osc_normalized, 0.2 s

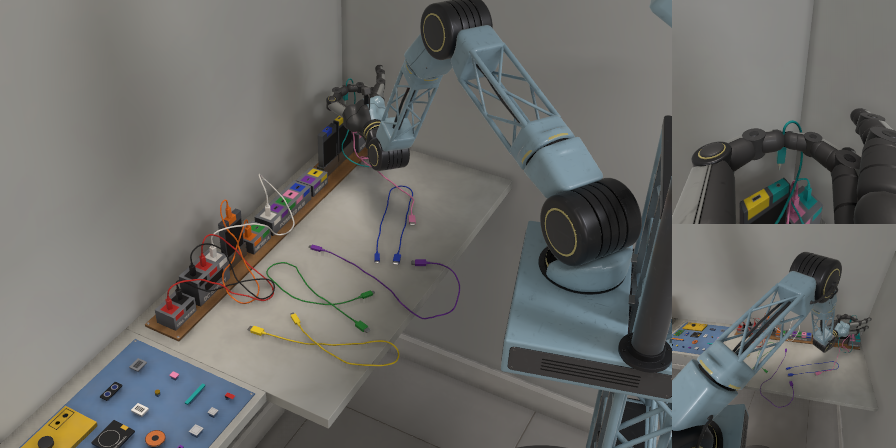R 708 -687 1041, 60 -79 14, -80 -60 3, 0, tips 0 -11 159, 30 95 176, 0 8 161, -30 95 175. Base. Camera 116 1435 2290, 22 -76 -61, -96 -27 -2

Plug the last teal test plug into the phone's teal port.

[-0.004, 0.001, -0.013, 0.004, 0.009, 0.000, 1.00, 0.000, 0.000, 0.000, 0.000, 0.000, 0.000, 0.000, 0.000, 0.000, 0.000, 0.000, 0.000, 0.000, 0.000, 0.000]
